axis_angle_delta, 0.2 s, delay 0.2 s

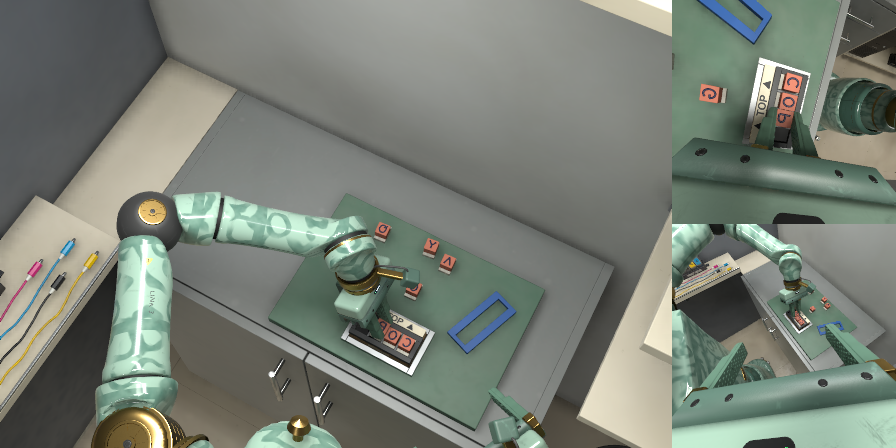R 335 -77 391, 30 70 -65, 94 -32 10, 110. L 481 137 75, -9 -38 -92, -98 -12 14, 21. Base. Camera 72 -129 1470, 33 28 -90, 59 -81 -4

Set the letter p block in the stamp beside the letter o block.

right position: 0.0 0.0 0.0
left position: -0.2 0.4 -0.5; rotation: -0.73 -0.69 0.00 9.0; gripper: 0.0
base: 0.0 0.0 0.0
